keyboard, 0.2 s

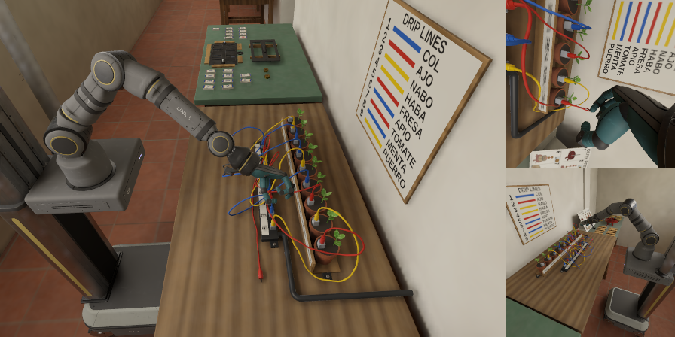R 73 580 468, 31 62 -72, 92 -2 38, 12, tips 14 22 90, 14 57 92, 5 37 62. Base. Camera 1613, 0 70 71, 100 0 0

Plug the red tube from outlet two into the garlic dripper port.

> a16 f28 s31 e6 j2
